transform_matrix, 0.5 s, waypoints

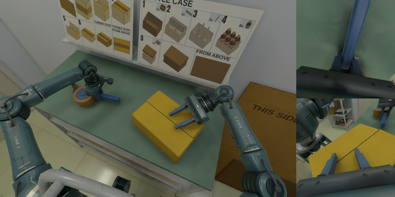R 465 -43 125, -56 66 -50, 77 64 0, 50. L 494 379 17, -1 0 -100, -99 -14 1, 22. Base. Camera 167 -62 679, 52 24 -82, 41 -91 -1
right matrix: -0.316 0.767 -0.558 0.465 0.383 0.641 0.665 -0.043 0.868 -0.003 -0.497 0.125; gripper: 0.050
left matrix: 0.140 -0.990 -0.009 0.494 -0.990 -0.140 0.005 0.379 -0.006 0.008 -1.000 0.017; gripper: 0.022
base: 0.000 0.000 0.000

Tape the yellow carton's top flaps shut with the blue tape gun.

right matrix: -0.311 0.773 -0.554 0.466 0.394 0.635 0.665 -0.043 0.865 -0.012 -0.502 0.122
left matrix: 0.144 -0.990 -0.002 0.494 -0.987 -0.144 -0.077 0.382 0.076 0.014 -0.997 0.035; gripper: 0.009
